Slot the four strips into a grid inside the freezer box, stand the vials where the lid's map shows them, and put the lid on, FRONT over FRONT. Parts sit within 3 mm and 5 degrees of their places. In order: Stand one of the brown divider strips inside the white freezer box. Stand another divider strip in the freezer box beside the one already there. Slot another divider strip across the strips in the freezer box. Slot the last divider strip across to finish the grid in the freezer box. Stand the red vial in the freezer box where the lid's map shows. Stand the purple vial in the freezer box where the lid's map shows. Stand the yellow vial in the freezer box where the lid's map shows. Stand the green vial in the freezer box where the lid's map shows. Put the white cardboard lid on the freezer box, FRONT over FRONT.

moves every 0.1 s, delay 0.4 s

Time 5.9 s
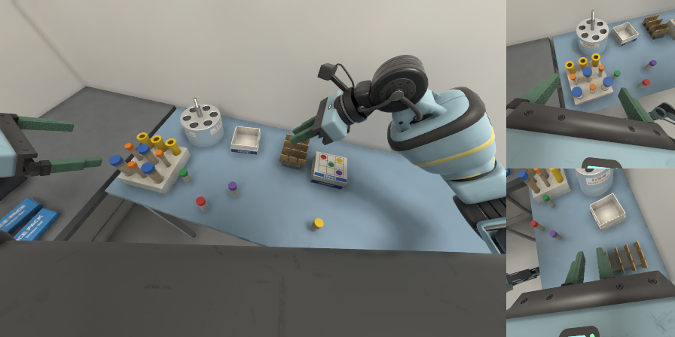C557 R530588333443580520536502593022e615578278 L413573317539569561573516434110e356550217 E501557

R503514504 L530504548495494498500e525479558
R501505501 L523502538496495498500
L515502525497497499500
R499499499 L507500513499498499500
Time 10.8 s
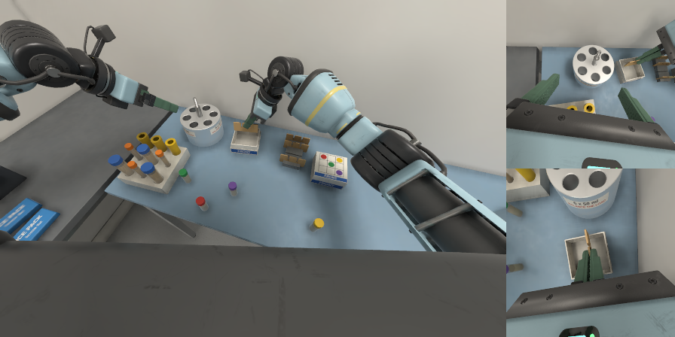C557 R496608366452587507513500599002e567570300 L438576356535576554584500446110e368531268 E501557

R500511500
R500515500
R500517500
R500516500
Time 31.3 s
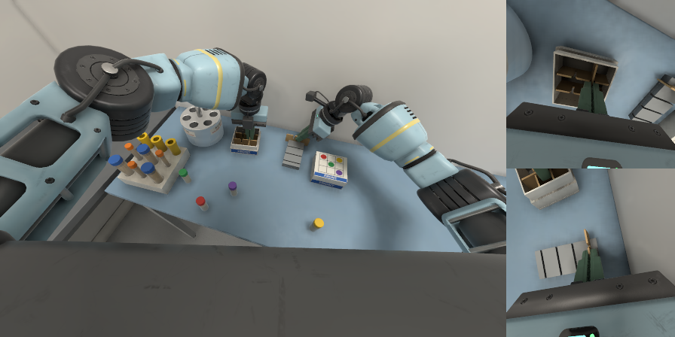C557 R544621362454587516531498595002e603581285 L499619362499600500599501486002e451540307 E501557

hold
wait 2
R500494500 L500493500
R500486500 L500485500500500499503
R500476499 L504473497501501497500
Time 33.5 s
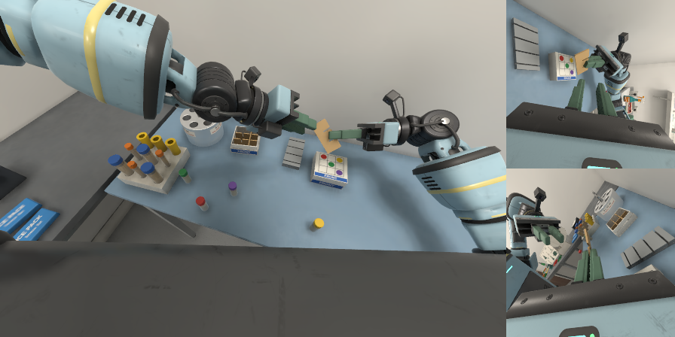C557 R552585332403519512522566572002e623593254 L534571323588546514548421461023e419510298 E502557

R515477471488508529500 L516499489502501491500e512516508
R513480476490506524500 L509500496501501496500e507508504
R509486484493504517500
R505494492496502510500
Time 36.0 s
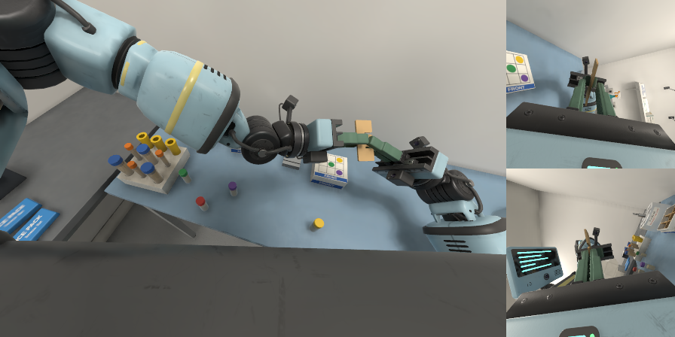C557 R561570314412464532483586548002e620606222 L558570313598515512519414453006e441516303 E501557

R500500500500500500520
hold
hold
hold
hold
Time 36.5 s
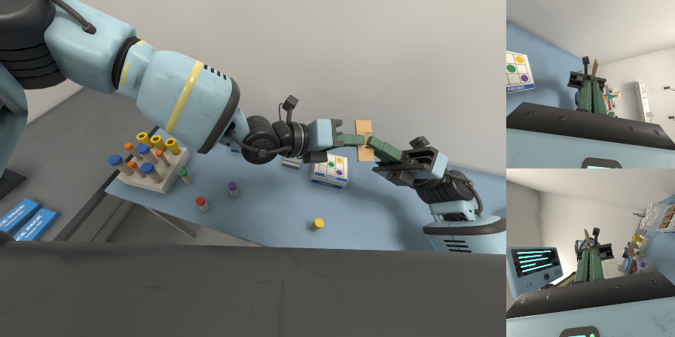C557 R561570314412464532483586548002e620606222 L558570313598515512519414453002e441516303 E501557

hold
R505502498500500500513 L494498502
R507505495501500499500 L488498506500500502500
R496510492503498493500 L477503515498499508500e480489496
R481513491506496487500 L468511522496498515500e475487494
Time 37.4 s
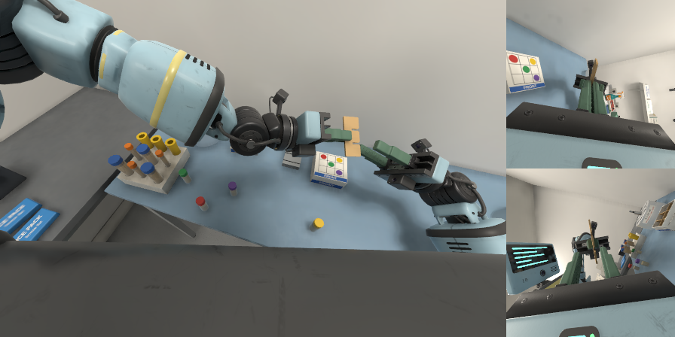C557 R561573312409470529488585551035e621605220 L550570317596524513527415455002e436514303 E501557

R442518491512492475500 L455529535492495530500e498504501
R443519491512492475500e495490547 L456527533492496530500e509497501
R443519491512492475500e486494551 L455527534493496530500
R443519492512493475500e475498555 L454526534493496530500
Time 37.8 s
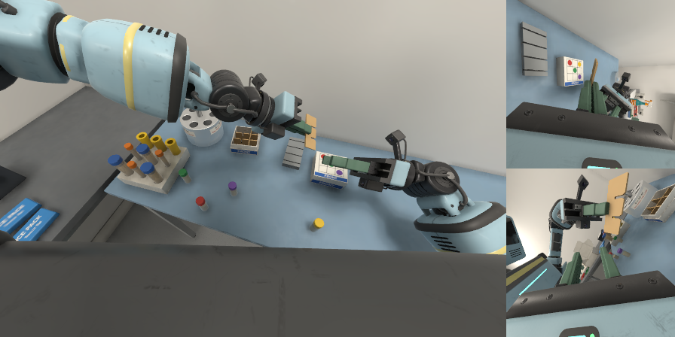C557 R539580307402496517508577564035e625601228 L533580331580558514559428464002e422518302 E501557

R444518492512493475500e464500557 L454525533493496529500
R445518492512492475500 L454525533493496529500
R445517493513492475500 L459523529494496526500
R446517493513493475500 L467522523495497522500
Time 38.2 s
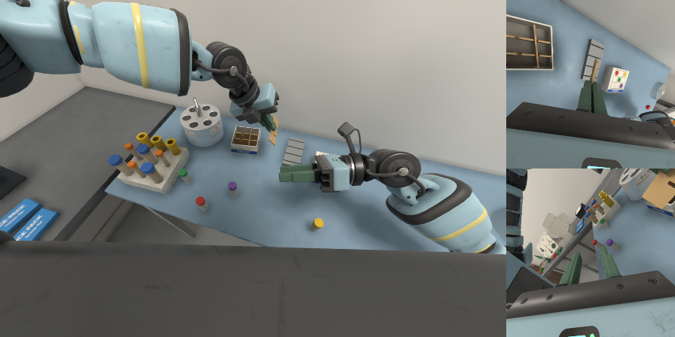C557 R514589304405530507524557578035e622597248 L513592347546588509587457476002e425519303 E501557

R446516493512493475500 L479518514497498514500
R447516494512493475500 L492512506
R455517494511494478500 L498506501501500502500
R465517495509495483500
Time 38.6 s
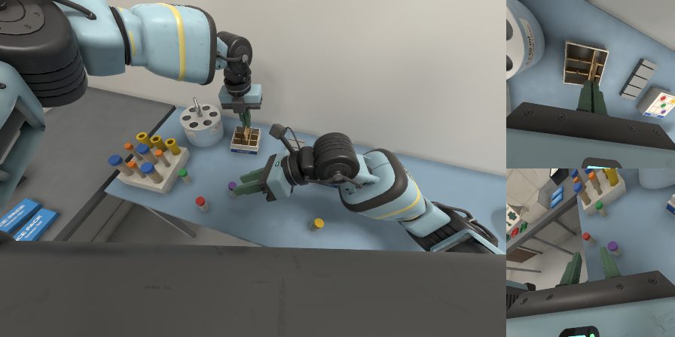C557 R490597300421562505530531590035e603597273 L495602360508600500598492485002e438524305 E501557

R479515497505496490500
R492511499
R499507500
R500502500500500500500
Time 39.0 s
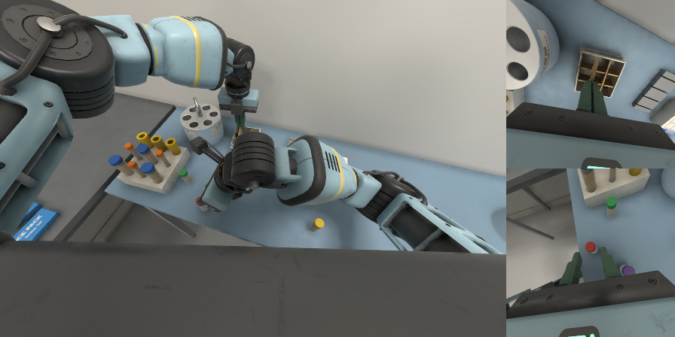C557 R470605298446583511527505596035e573589290 L491607362499600499599501486002e445529306 E502557

hold
hold
R498502502 L500505500500500499500
R496503504500501499500 L500510500
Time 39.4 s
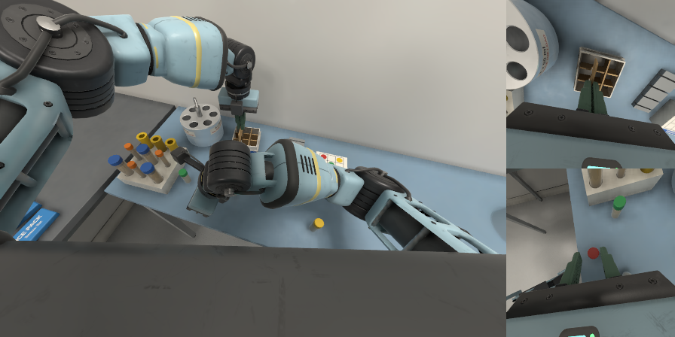C557 R465609297451586512525500597035e564588292 L491607362499600499599501486002e444529306 E501557

R497503503 L500510500
R499504502500500499500 L500508501
R501509501 L500512500
R500512500 L500516500
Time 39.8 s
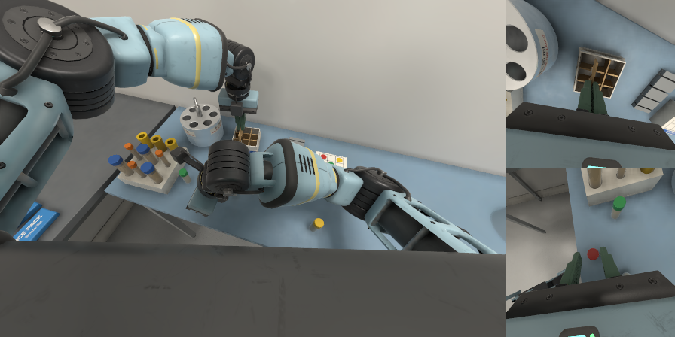C557 R465609298451586513525500597035e564588292 L491608362500600499599500486002e444529306 E501557

R500511500 L500517500
R500509500 L500516500e499515502
L500513500e496515501
L500509500
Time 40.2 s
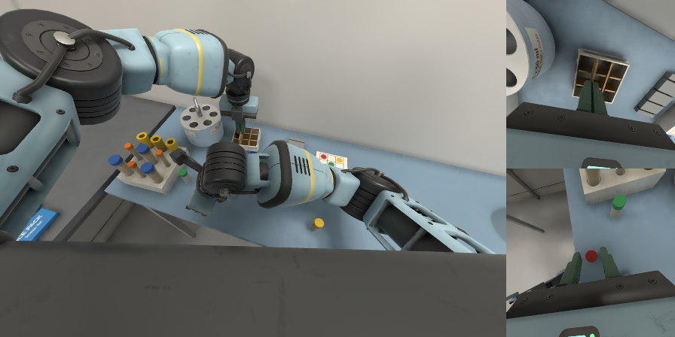C557 R465612299453587513525500597035e563588292 L491613362500600499599500486002e445532307 E501557

L500504500
hold
hold
R500500500500500500486 L500503500500501500518
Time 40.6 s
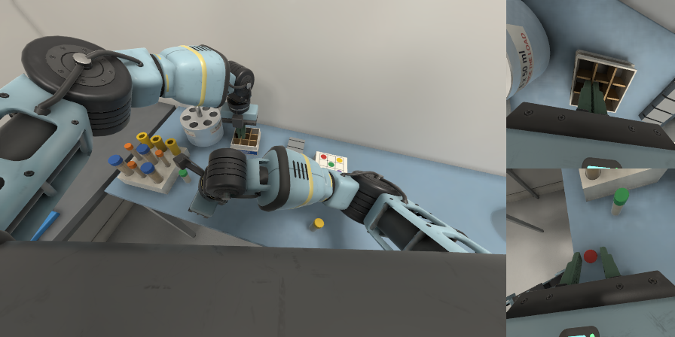C557 R465615299452587513525500597035e564590291 L491619362500600499599500486002e444538307 E501557

hold
hold
hold
hold
hold
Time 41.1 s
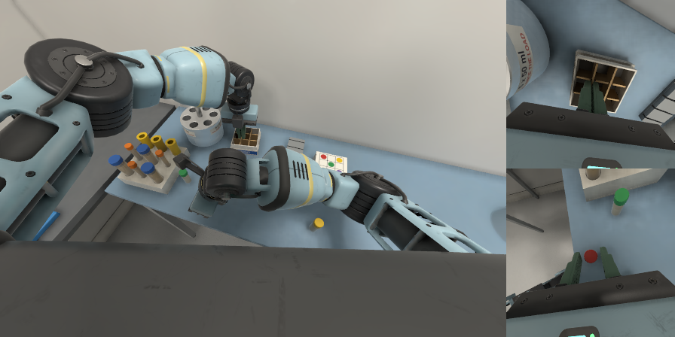C557 R464615299452587513525500597035e564590291 L491619363500600499599500485003e444539307 E501557

L500493500
L499484500
L496472501
L491461501
L483452502
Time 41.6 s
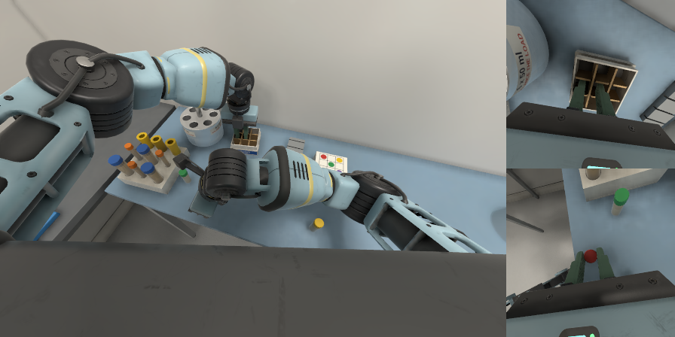C557 R465615299452587513525500597023e564590291 L491620362500600499599500485020e444539307 E501557

R500499500 L474448503500499500500
R500494501 L468449504
R501487505500502500500 L464452505
R505483519500510500500 L459456506
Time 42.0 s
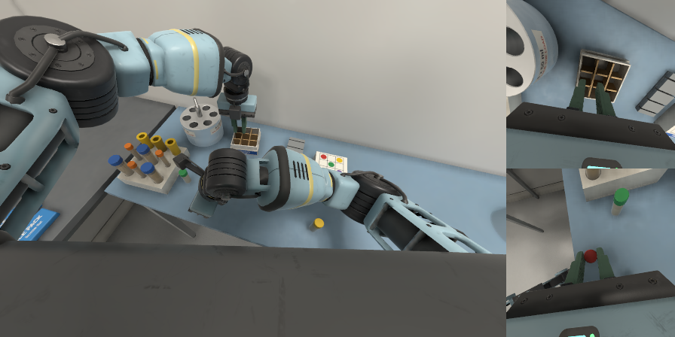C557 R465615299452587513525500597023e564590291 L489608363500600499599500485020e441532307 E501557

R510482535500519500500 L454462506
R515486549500527500500 L449472506500499500500
R519489559500533500500 L446482507
R521491563500535500500 L444496508e474499492
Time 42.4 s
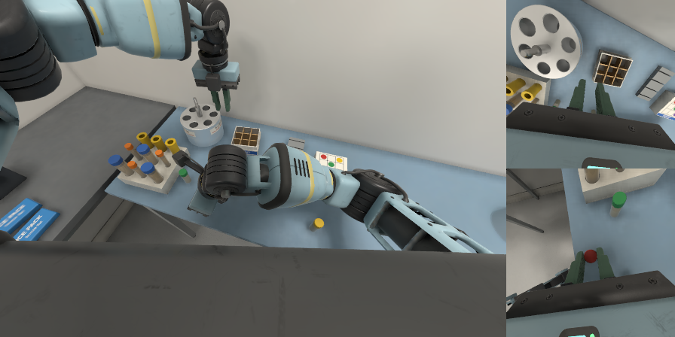C557 R465612300452587513527500596023e564588291 L476586364500600500599500486020e430520304 E501557

R521491563501535500500 L444509508
R521491562501535500500 L448524506500499501500
R521492561500535500500 L456535505
R521491561500535500500e483474510 L468532504
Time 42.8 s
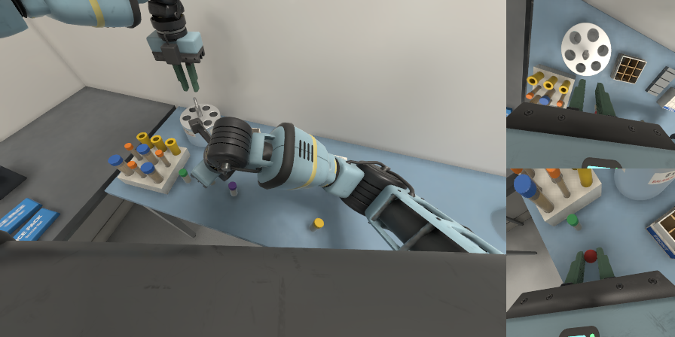C557 R471606320461587530561500580023e564584294 L454573367500600500599500487020e417515300 E501557

R521492559501534500500e482465512 L479523503
R520494552501530500500e480466510 L491511501
R517499543501525500500e478472505 L498503500
R510503526501516500500e485482502 L500500500
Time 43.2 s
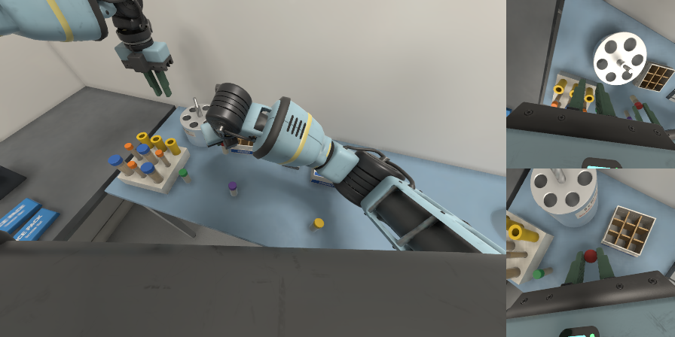C557 R481602350484587547595500532023e557575298 L430584370500600499599500487020e406521298 E501557

R503506511501507500500e494491501
hold
R500501501
hold
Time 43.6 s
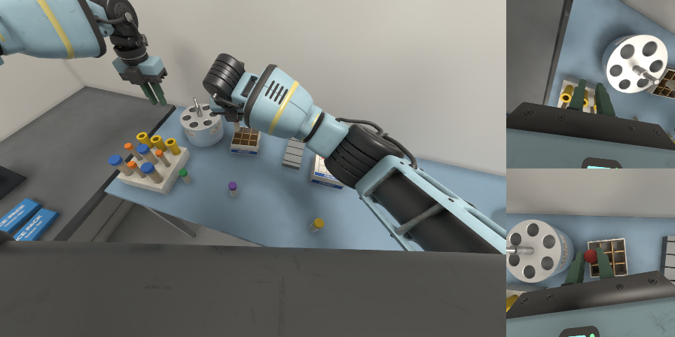C557 R489600369503587550600500493023e550565300 L426588370500600500599500487020e404523298 E501557

hold
R499502500
R499504499
R499508499
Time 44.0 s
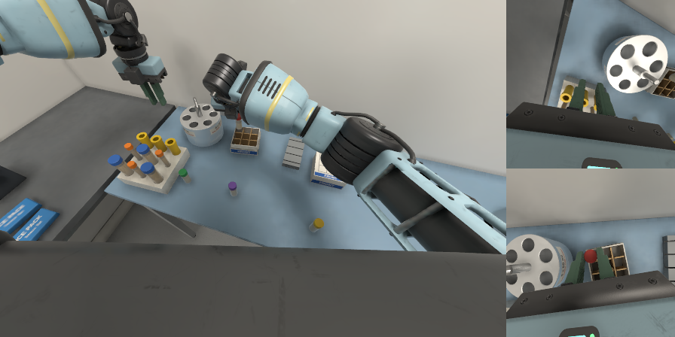C557 R490602372506586550599500487023e548562301 L426588370500600500599500487020e404523298 E501557

R500511500
R500515500
R500518500
R500518500
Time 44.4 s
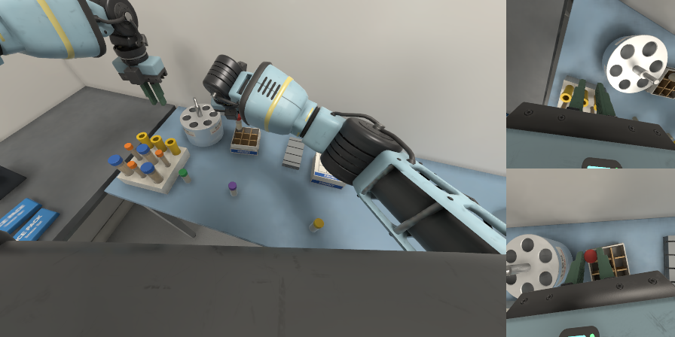C557 R489602372506586550599500487023e548563301 L426588370500600500599500487020e404523297 E501557

R500516500
R500512500
R500507500
R500503500
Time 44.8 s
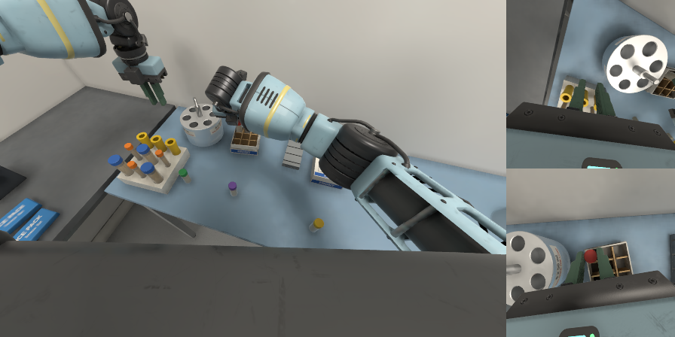C557 R490609372506586550599500487023e548566300 L426588370500600500599500487020e404523298 E501557

Re501497501
hold
R500502500
R500502500499500500512
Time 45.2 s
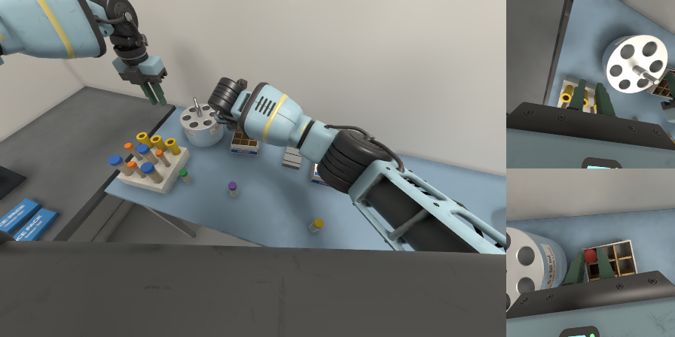C557 R490614372506586550599500487023e548568299 L426588370500600500599500487020e404523298 E501557

hold
hold
R500499500
hold
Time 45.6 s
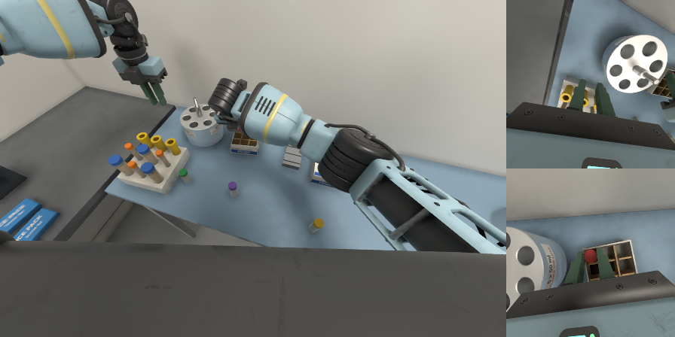C557 R489614372506586550599500488023e548567299 L426588371500600500599500487020e404523298 E501557

hold
hold
R500493500 L507497494502502499515
R502486500501499500500 L516494485503505498500
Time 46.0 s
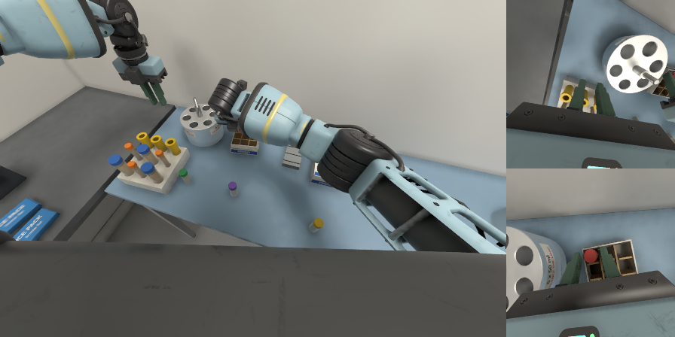C557 R489615372506587550599500488035e548567299 L426588370500600500599500487020e404523298 E501557

R510477497502494501500 L526490474506510497500
R520473494502487501500 L534489466507513495500
R532472492503480501500 L538492463508514495500e478485480
R540475489505474502500 L539498462508514495500e483488483
R545476486505470502500 L540502460508515495500
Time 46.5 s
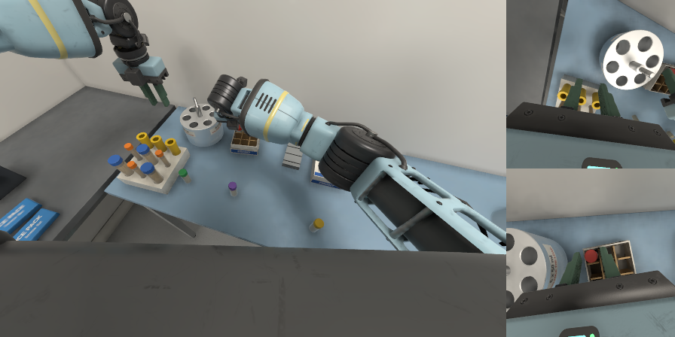C557 R490610372505586551599500489035e553566300 L431587366502600503598499482035e399519293 E501557

R547475484505468502500 L541504459508516494500
R547474484505468502500 L542508458508515494500e489506494
R547474484505468502500 L541512459508515495500e493510499
R540478486505473502500 L541516460508515495500
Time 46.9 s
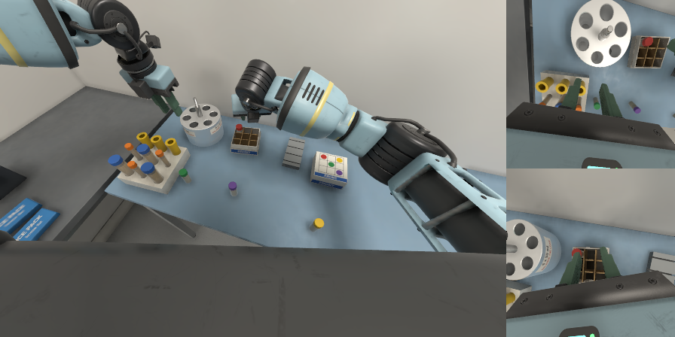C557 R505599368486583554598502522035e582566300 L447584350511598515592496461035e390513285 E502557

R528485490504481502500 L541519460508515495500
R515492495502489501500 L539522460508515494500
L537526462508514495500
R500500500 L532529467506512496500
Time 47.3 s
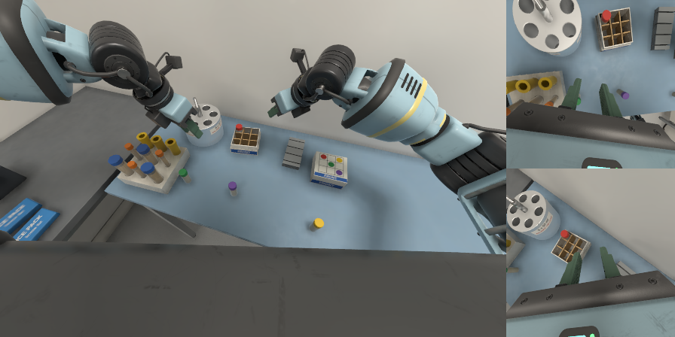C557 R525587361460578548577500563035e609563289 L465588332522595523580496441035e388516284 E502557

L526529474505509496500e516520517
L516522484503506497500e509516511
L506514493502503499500
L501508498
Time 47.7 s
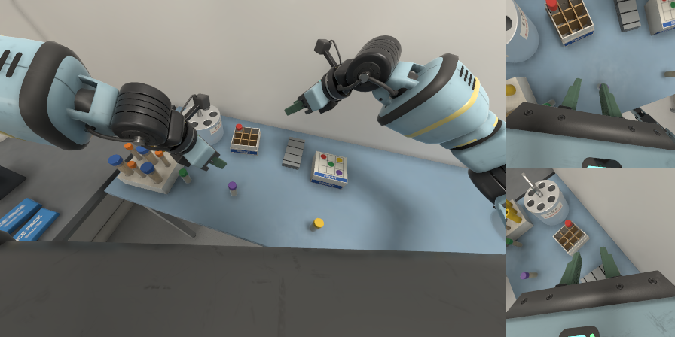C557 R531584359453576544568499574035e613562287 L480597317534590528567498426035e391520289 E501557

hold
hold
hold
hold
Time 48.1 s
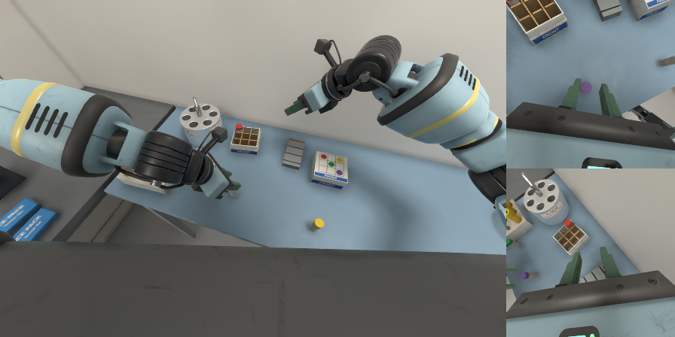C557 R530584358453577544568500574035e613562287 L488606309540587529559500420035e396527294 E501557

L497503503
L496506506499500501500
L497507504
L499507501
L500510500
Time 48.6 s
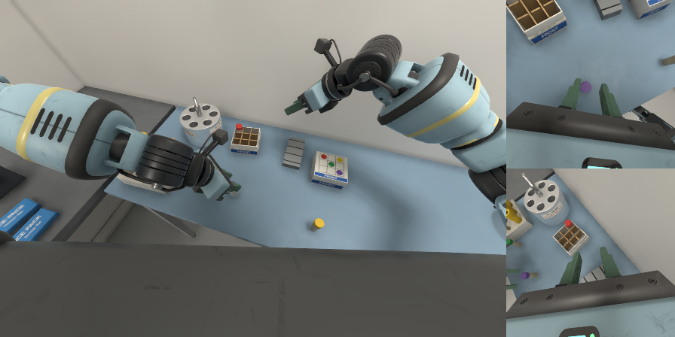C557 R530584358453577544568500573035e613562287 L488607309540587529559500420035e396527294 E501557

L500513500
L500512500
L500509500
L500504500
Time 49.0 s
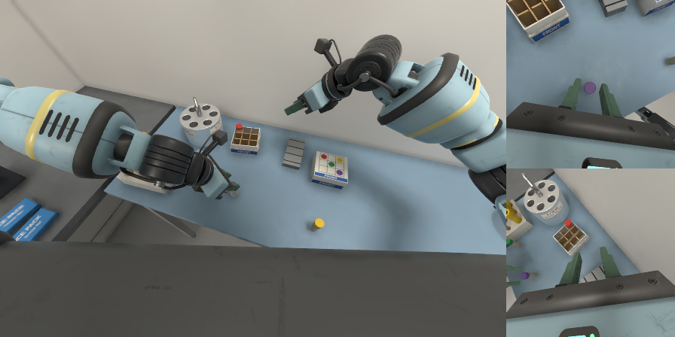C557 R530584358453577544568500573035e613562287 L487610310539588529559500420035e396529294 E501557

hold
hold
L500500500500500500486
hold
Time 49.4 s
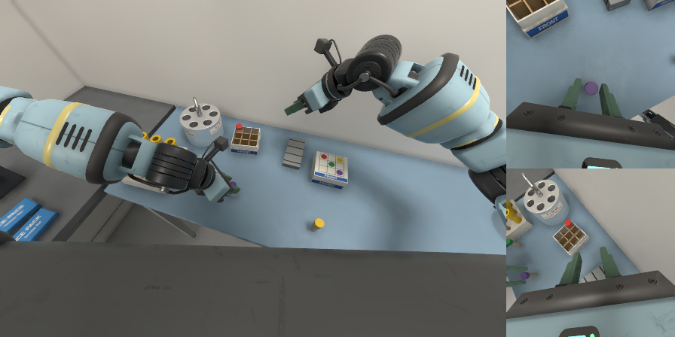C557 R530584358453577544568500573035e613562287 L487615310539587529559500420035e396533295 E501557

hold
hold
hold
hold
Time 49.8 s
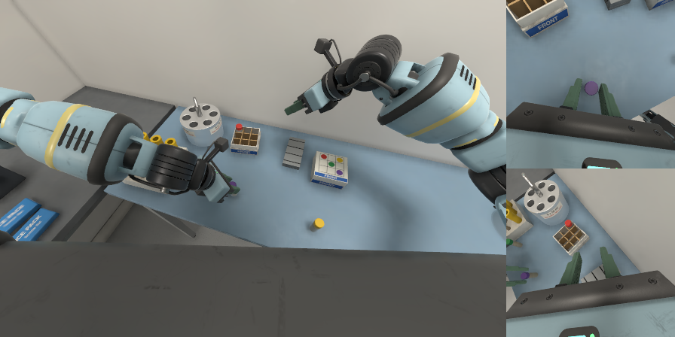C557 R530584358453577544568500573035e613562287 L487615310539587529559500420025e396533295 E501557

R502503491499497500500 L501493501e503491500
R504506479499494499500e512499490 L502486504500498500500
R508510463499489497500 L506479517500491500500
R510513450499485496500 L511475533500482500500
R511517443498484496500 L515477547500475501500e528490513
R511515442498483496500 L518479555501472501500e536488514
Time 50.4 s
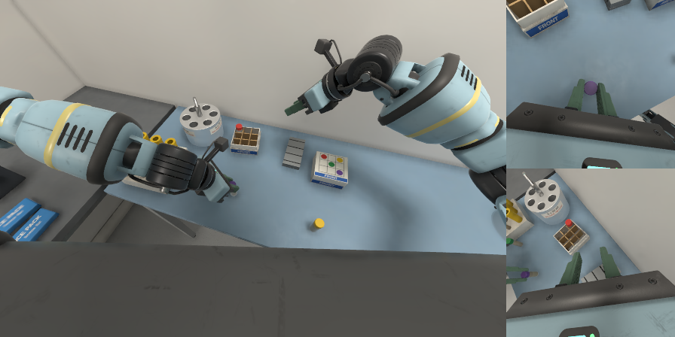C557 R531584357452577543567500575035e614562286 L487614310539587529560500420023e397532295 E501557

R511515442498483496500 L519480557501470500500e541490514
R511516442498483496500 L518480556500470500500e545495513
R511515442498483496500 L516484550500473500500e542499511
R512516441498482495500 L513491541501477500500e538501508
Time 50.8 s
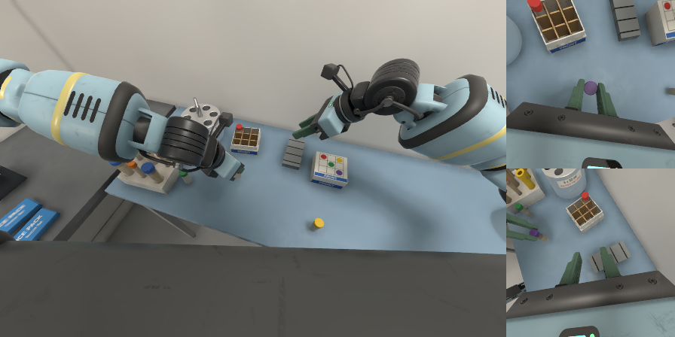C557 R535590337449580532551498586035e624564277 L491605324530588537577500436023e404527298 E502557

R512515442498482495500 L508498526501486500500
R511516443498483496500 L503506510
R509516452498486497500 L500505503501499500500
R507517464498490497500
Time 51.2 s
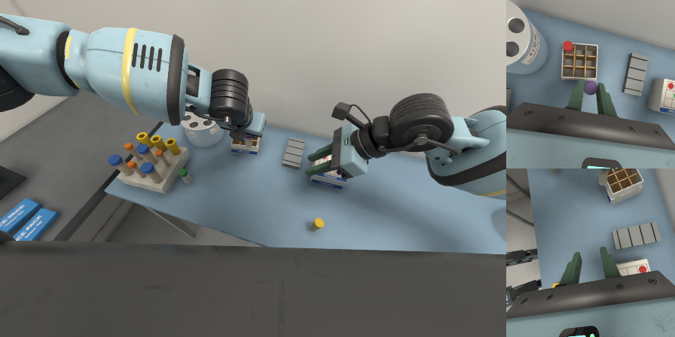C557 R539597312448584517528498596035e633563264 L499597348511588546597501475023e422524304 E502557

R505514480499494498500
R502510493
R500506499
hold
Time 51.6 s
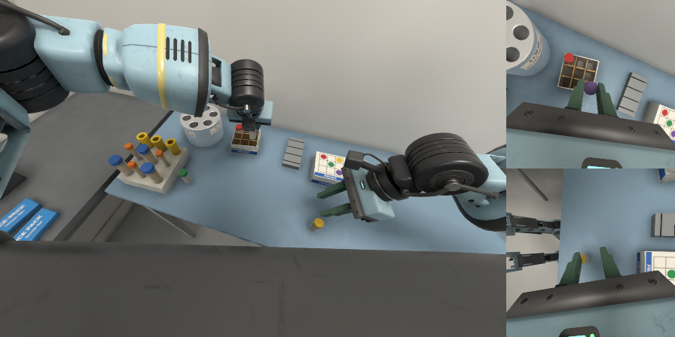C557 R544603288451587502503499600035e640561253 L501597355505587548599501488023e429526305 E501557

hold
hold
R498501501500500499500 L500509500
R495503502500500498500 L499518500
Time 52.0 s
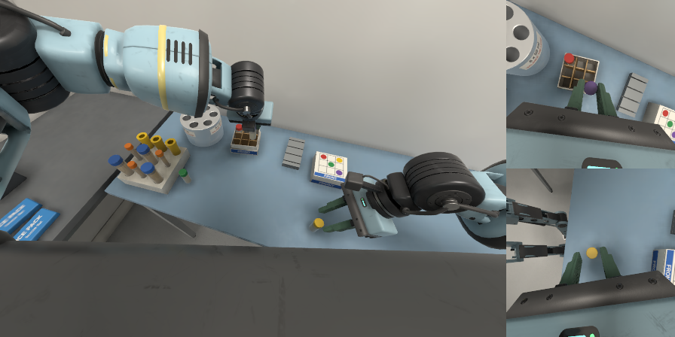C557 R545608283452588499498500600035e641562250 L501598355505587549599501488023e429526305 E501557

R496504501 L499520500
R498504500 L500516500
R500508499 L500515500
R500512500 L500517499
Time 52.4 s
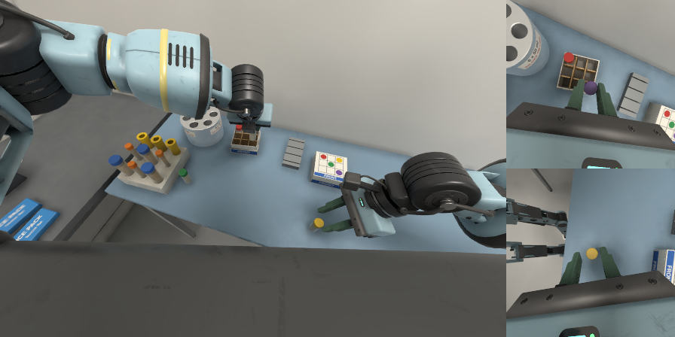C557 R544609283453588499498500600035e640563252 L501601355505587549599501488023e429528306 E501557

R500512501 L500518500
R500509500 L500516500
L500512500
R500501500 L500508500
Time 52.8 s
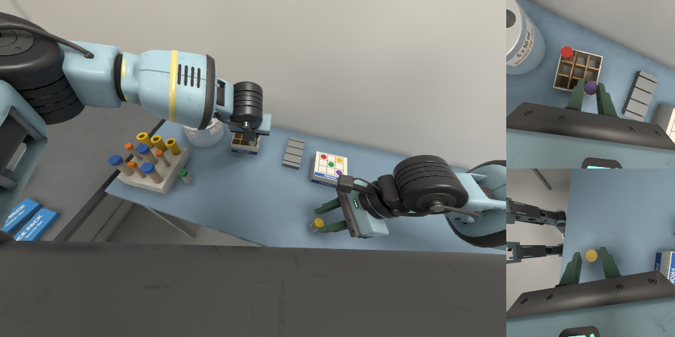C557 R544612283454589499498500600035e639564252 L501608355505587549599501488023e429531306 E501557

hold
hold
hold
R500500500500500500485 L500500500500500500512
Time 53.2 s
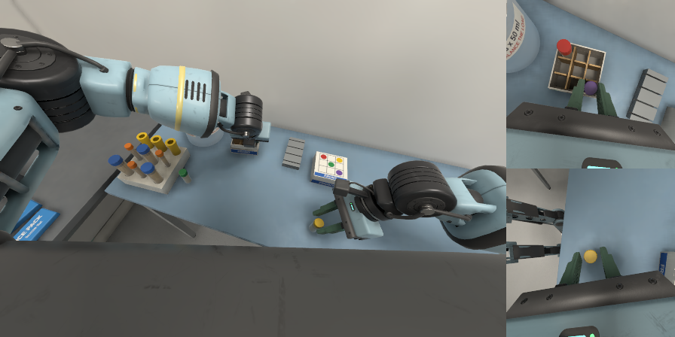C557 R544615283454589499498500600035e639565252 L501614355505587549599501488023e430535307 E501557

hold
hold
hold
hold
hold
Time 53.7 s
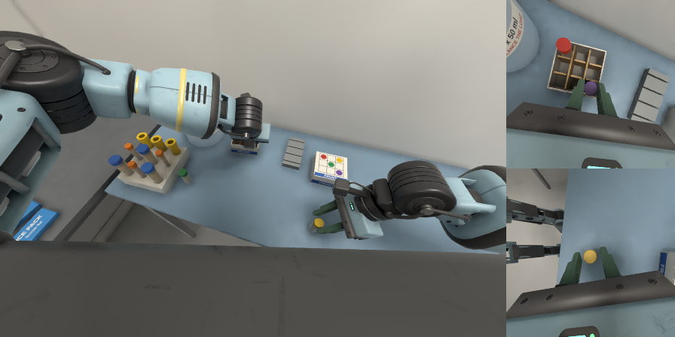C557 R544615283454589499498500600030e639566252 L501614355505587549599501488024e431536307 E501557

R500494500e501494503 L500493500e501492498
R499488503500501500500 L498487499500499500500
R494483514500504500500 L490482494500493500500
R487482527500508500500 L480482488500486500500
R480484541500512500500 L466488481500477500500
